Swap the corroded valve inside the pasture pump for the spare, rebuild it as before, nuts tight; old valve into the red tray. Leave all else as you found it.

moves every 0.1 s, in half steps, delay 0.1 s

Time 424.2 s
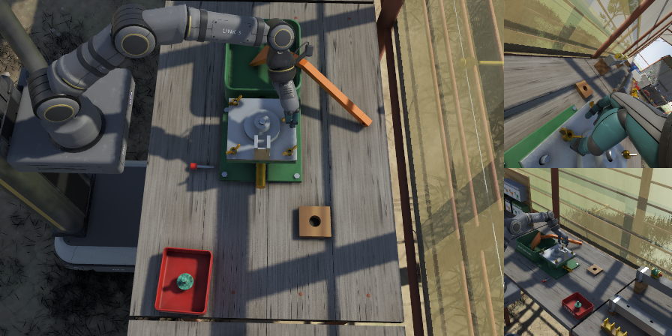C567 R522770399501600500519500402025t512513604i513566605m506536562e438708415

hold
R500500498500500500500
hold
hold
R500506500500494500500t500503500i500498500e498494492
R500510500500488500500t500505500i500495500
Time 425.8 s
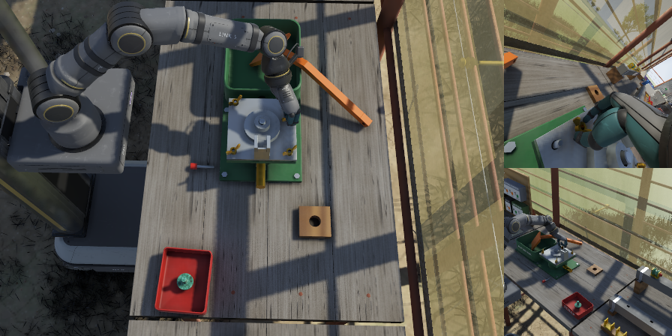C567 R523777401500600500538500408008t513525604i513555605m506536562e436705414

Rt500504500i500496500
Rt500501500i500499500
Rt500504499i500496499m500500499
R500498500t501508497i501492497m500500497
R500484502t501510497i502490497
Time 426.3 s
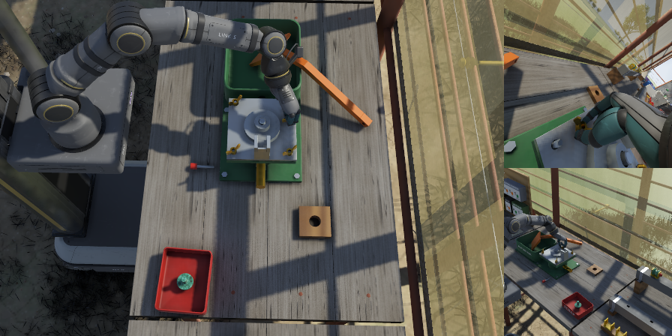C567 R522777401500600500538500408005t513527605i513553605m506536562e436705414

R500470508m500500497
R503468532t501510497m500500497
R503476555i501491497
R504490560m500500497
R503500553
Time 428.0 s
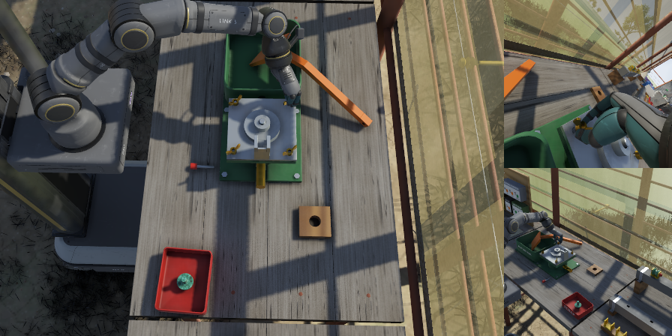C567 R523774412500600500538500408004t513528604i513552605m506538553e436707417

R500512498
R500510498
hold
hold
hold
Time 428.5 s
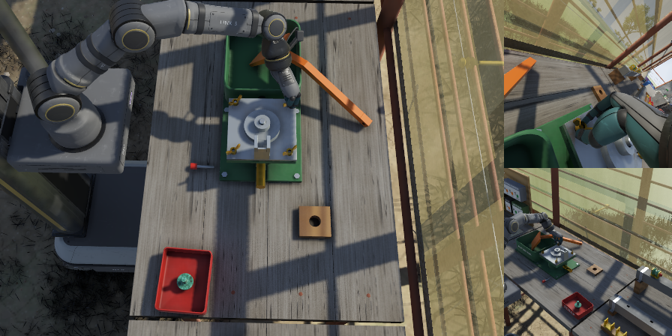C567 R523776412500600500538500408005t512527604i513552605m506538553e436708418

hold
R500500498t501505499i500495499
R500502498t499500500i500499500
Rt500499500i500501500
Rt500498500i500502500
Rt500498500i500502500
R500496498t500497500i500503500
R500480498t500496500i500503500m500500501
R500460498t501496500i500503500m500499505
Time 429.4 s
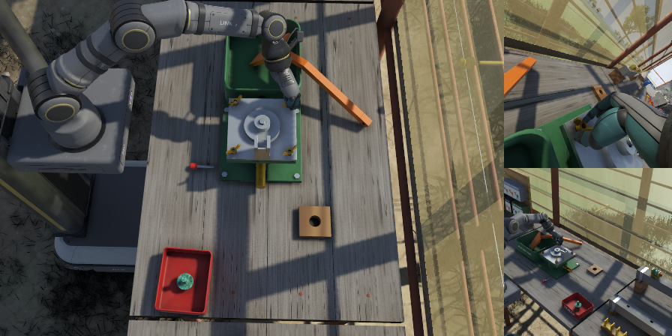C567 R523776412500600500538500408010t512524604i513555605m506538553e436708418

R500448500i500503500m500498506
R500446500m500499506
R500460500t500499500m499500505
R500476498
Rm500500502
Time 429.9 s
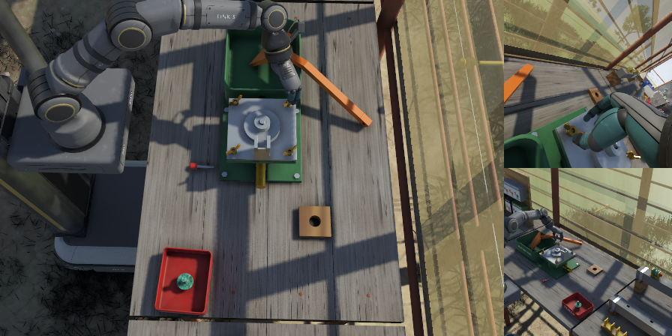C567 R523767412500600500538500408014t513520604i513559605m505536561e435706417

Rm500501501
hold
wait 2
Rt513505500i500507501m500500504
Rt533520494i500528497m499509527
Rt542537481i505549486m498545543
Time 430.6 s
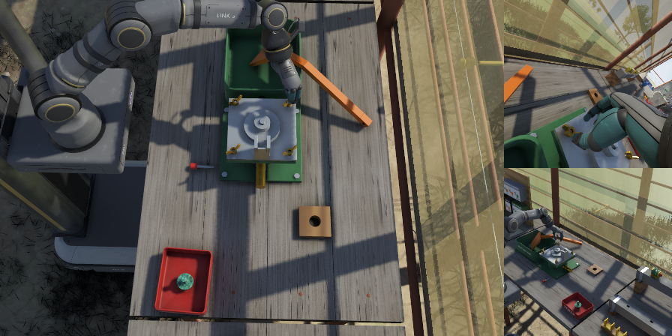C567 R523767412500600500538500408015t520522605i513563606m505536565e435705417

Rt530549468i506547480m497583524
Rt503550462i507531482m500582495
Ri506513490
Rt492515488i504506494m501510493
Rt496502499i499494506m500493505
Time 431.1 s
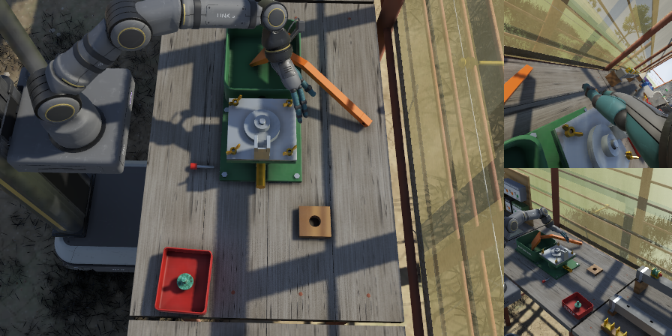C567 R523767412500600500538500408025t552584564i521617586m504626589e435705417

Rt497489508i493469520m499462517
Rt490476511i493440522m500427500
Rt480466507i496434512m502425469
Rt473463496i499456501m502453461
Rt480474494
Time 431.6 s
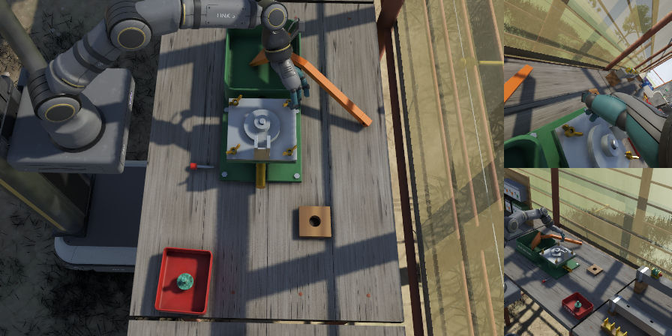C567 R523767412500600500538500408000t535559574i514556608m504543582e435705417

Rt488485495i500494499
Rt495496498i500497499m500499494
Rt498499499i500497499
R500492500496496499500t498498499
R498486502493492495500
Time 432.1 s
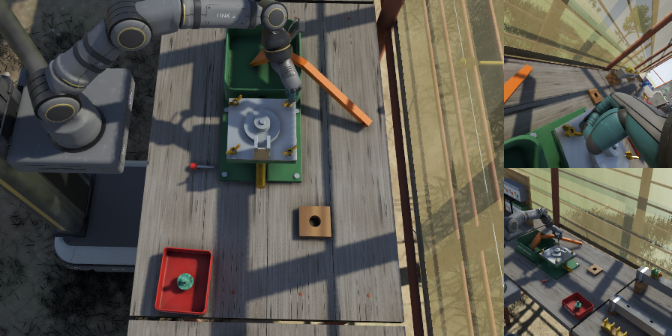C567 R523767412500600500538500408000t519539569i514541605m505537563e435705417

R500490508486482491500
R499498513481476488500
R497506515476470484500
R497510515474466483500
R497514515474466483500
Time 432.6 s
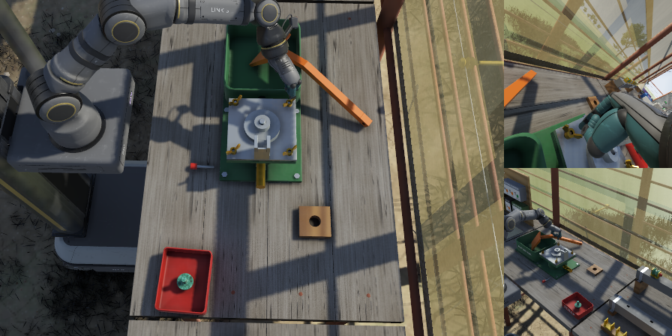C567 R523766413507599490549488414000t518537568i514541605m505536563e430701420

R497518515476466484500
R497524515479470486500
R498530511481474488500
R497538507
R500544502493490495500
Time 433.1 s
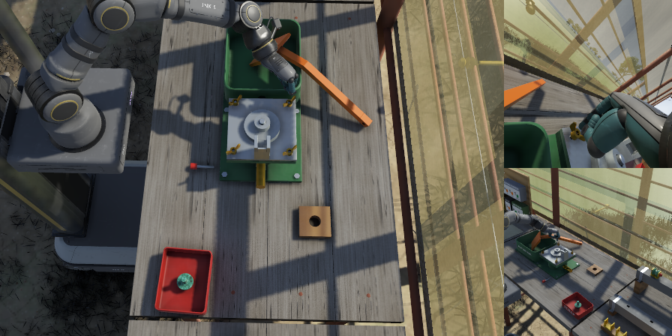C567 R523770416520595478563470429000t518537568i514541605m505536563e426700425

R509534496
R518522490
R525508483
R525502472i500499500
R517502464
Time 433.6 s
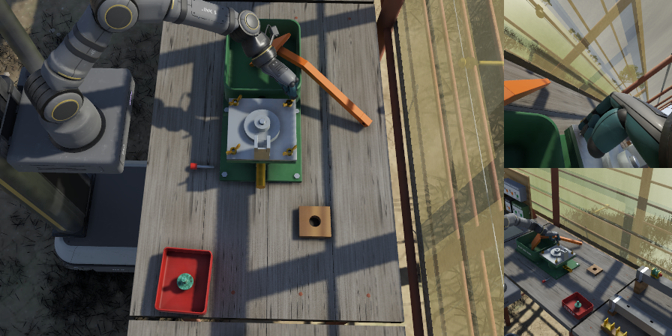C567 R525775415522595477565468431000t518537568i515538604m505536563e428703426

R508500460i500502501
R503500467i499504502
hold
hold
Rt500501500i499504501
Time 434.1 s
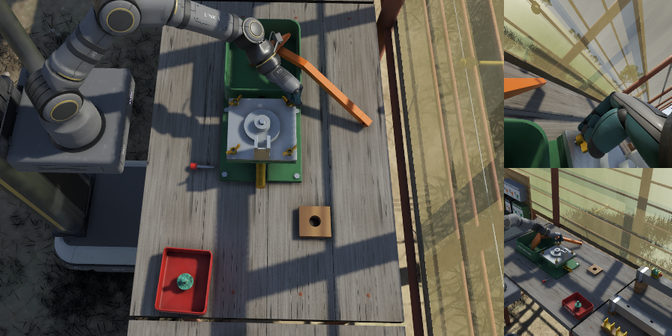C567 R527775410522595477565468431000t518536568i515537603m505536563e429703424

Ri499506502
Ri499507502
Ri499505502
R492498489i499506502
R481498479
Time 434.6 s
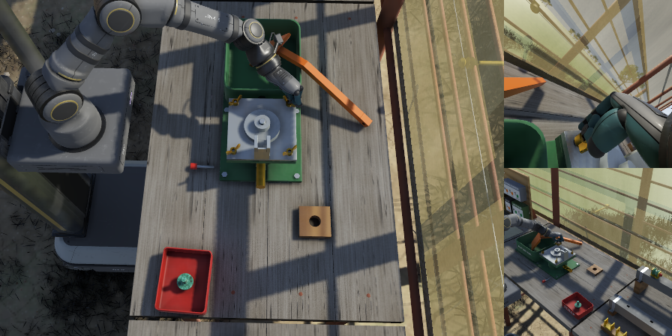C567 R527776410522595477565468431000t518537568i515539604m505536563e429703424

R469498478
R458500482
R453500499
R455500519
R468500535
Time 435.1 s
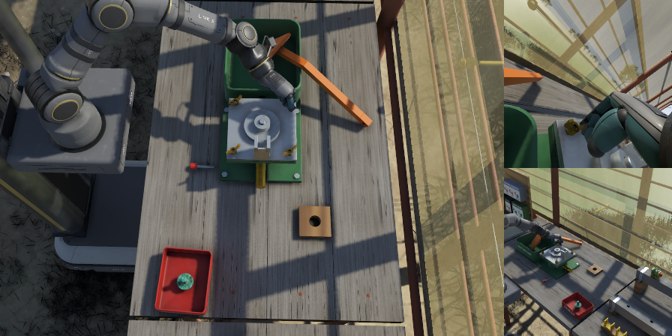C567 R521776408523595477565468431000t518537568i514546606m505536563e425698424

R483500546i500499500
R503500546i500497499
R523500542i500496499
R539500529i501494499
R553500518i501495499
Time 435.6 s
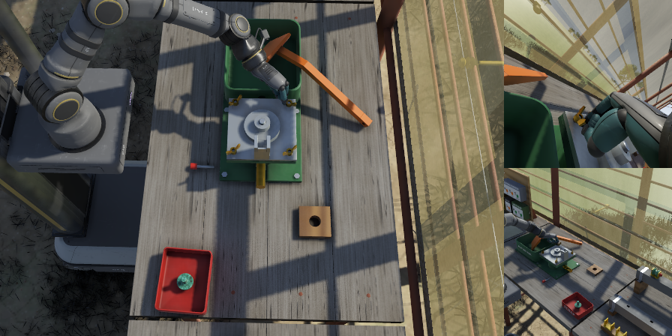C567 R519775414522595476564468431000t518537568i514544606m505536563e425700427

R553502491i501495499
R545500470
R528500456
R510500449i500501500
R490500451
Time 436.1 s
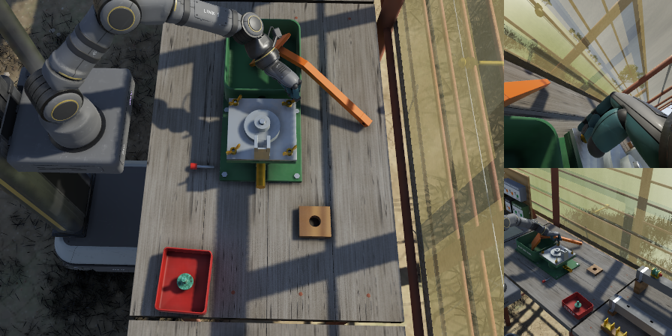C567 R527776414522595477565468431000t518537568i515536603m505536563e429703426

R473500457i499503501
R459500472i499505502
R451502492
R451500512i499503501
R459500531i499503501
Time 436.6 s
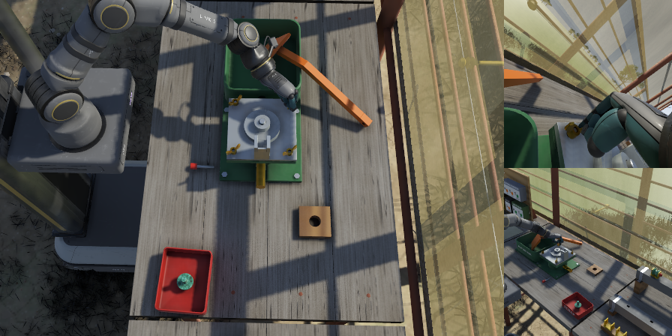C567 R522776407523595477565468431000t518537568i514540604m505536563e425699425

R476500544i500501500
R496500548i500499500
R515500544
R534500536
R547500521
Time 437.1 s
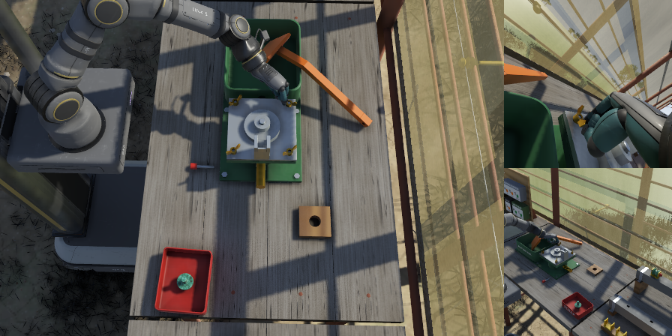C567 R518776414522595476564468431000t518537568i514545606m505536563e424700427

R555502501i501496498
R547500478i500497499
R534500458i500498499
R516500450
R497500447
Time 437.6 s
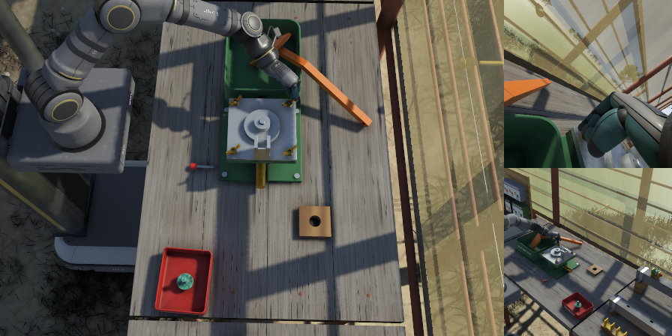C567 R527776413522595477565468431000t518537568i515535603m505536563e429704426

R479500455i499504502e487478484
R463500467i499505502e477472488
R454500485i499505502e472470493
R450500504i499505501
R456500525
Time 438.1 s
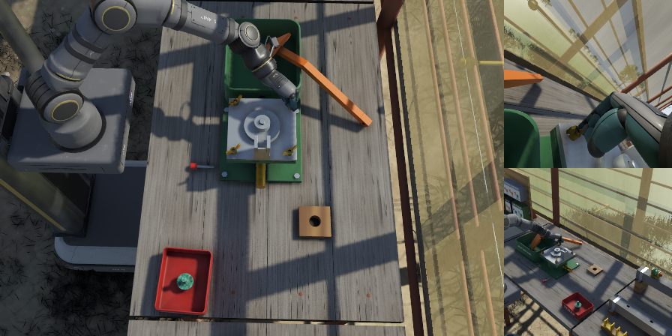C567 R522776407523595477565468431000t518537568i515539604m505536563e426699424

R469500539i499504501
R487500546
R505502546
R524502538i500499499
R541502528i500498499
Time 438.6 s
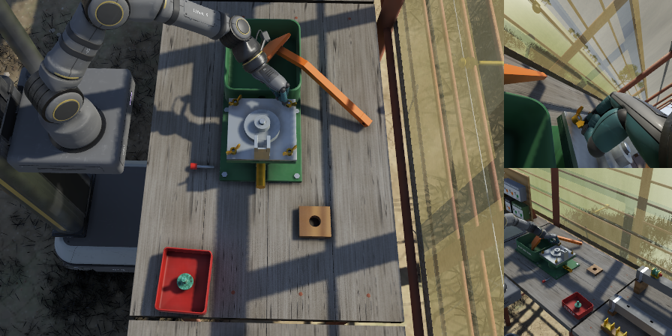C567 R519776413522595476565468431000t518537568i514544606m505536563e424699426

R551502510i500499500
R548502486
R536500466
R523500452
R504500448i499504501
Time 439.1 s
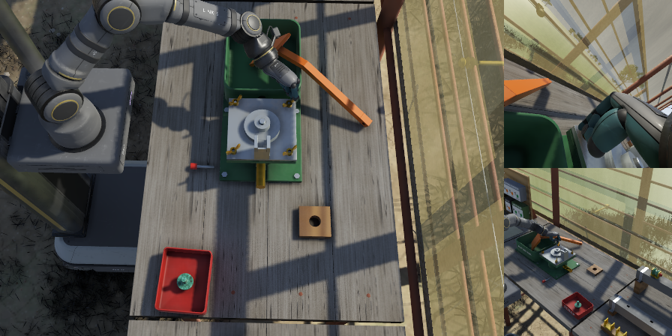C567 R526776415522595477565468431000t518537567i515538604m505536563e429704426

R486500450i499505502
R468500464
R453500479
R451500500i499504501
R453500520
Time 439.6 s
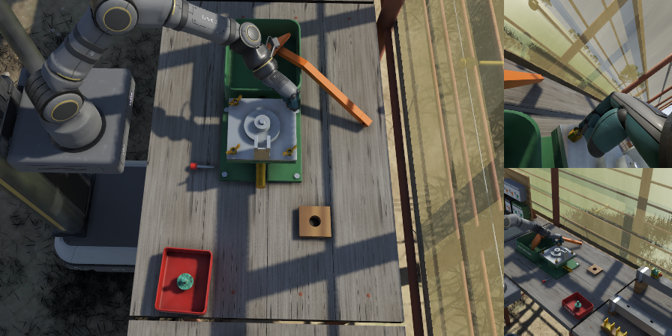C567 R523776407522595477565468431000t518537568i514542605m505536563e426700424

R466500535i500502500
R483500544
R503500544i500497499
R523500540i501495499
R538498527i501494499
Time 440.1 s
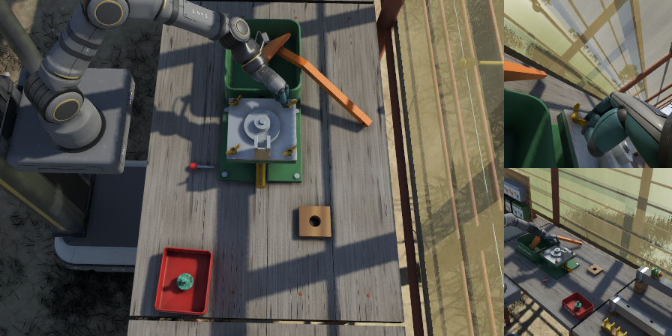C567 R518777412522595477565468431000t518537568i513548606m505536563e424699426

R552500516i501495499
R552502506i500497499
Ri500498499
hold
Ri499503501
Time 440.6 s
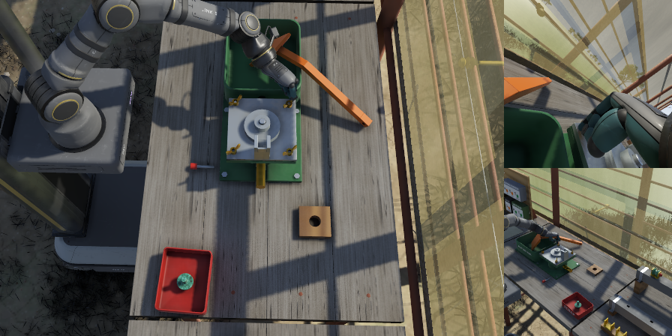C567 R525777416522595477565468431000t518537568i515536603m505536563e428703427

hold
Ri499504501
Ri499505501
R501496496
R498482498i499506502
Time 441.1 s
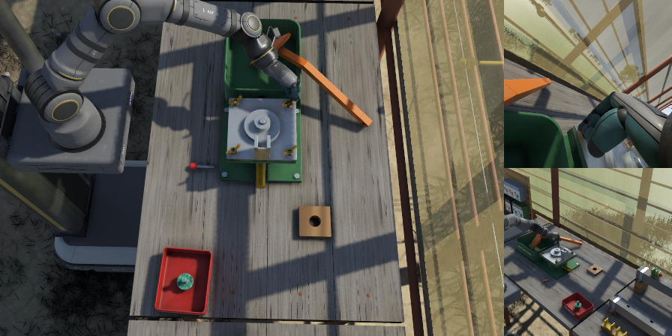C567 R525777416522595477565468431000t518537568i515537603m505536563e429704427

R489464498i499503501
R459456500i499505502
R425460501i500498500
R391468504i500500501
R368476503
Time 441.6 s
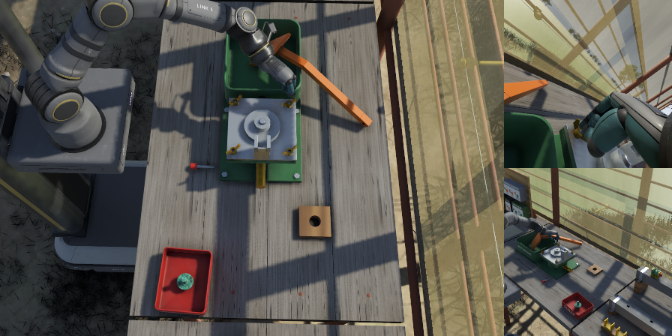C567 R519771416523595477565468431000t518537568i514541604m505536563e421696425

R356480503i500499500
R356484503i500499500
R376502501
R404522501
R441542500
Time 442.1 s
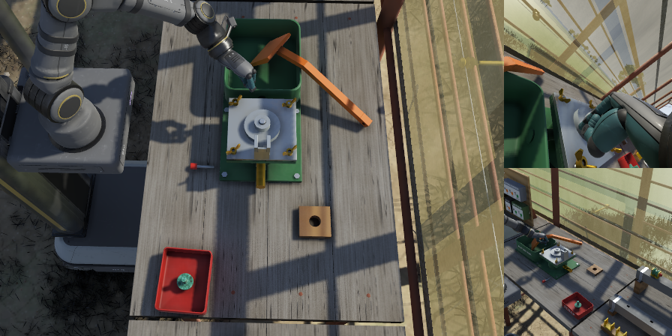C567 R494768417523595477565467431000t518537568i514540605m505536563e405685419

R469548498
R495540497
R514524491
R523512483
R525504474
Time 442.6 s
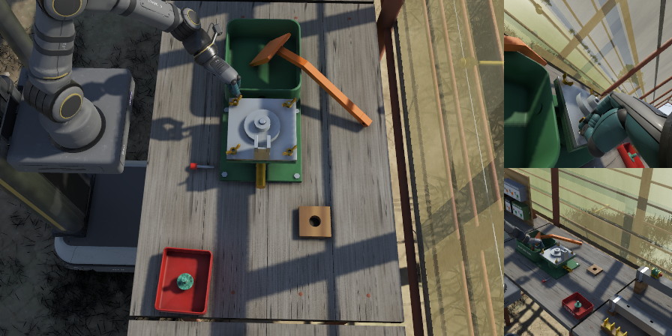C567 R489775417522595477565468431000t518537568i515540604m505536563e406686421

R517502466
R510500459i500502501
R503500465
hold
Ri499504502
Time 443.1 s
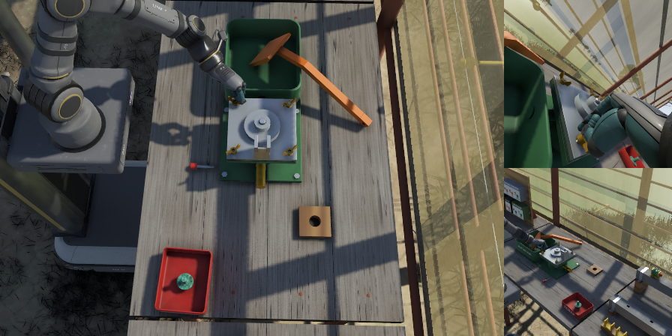C567 R492775411522595477565468431000t518537568i515537603m505536563e407686420

Ri499505502
hold
Ri499505501
Ri499505502
R496500491i499503501
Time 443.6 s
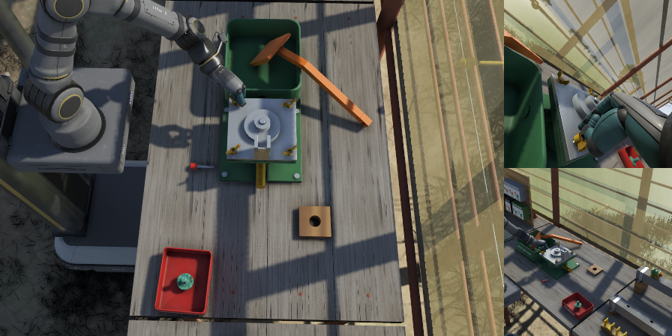C567 R492775411522595477565468431000t518537568i515539604m505536563e407686420

R486500482i499503501
R473500479
R460500484
R454500497i499503501
R456500515i499500500
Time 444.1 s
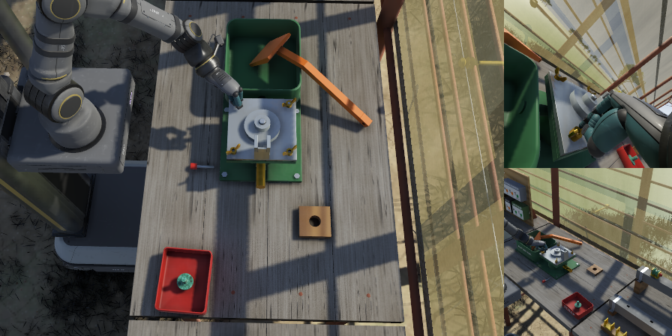C567 R488775409523595477565468431000t518537568i514543605m505536563e405684418

R466500532i500499500
R480500543
R499500547
R519500543i500495499
R535500532i501494498
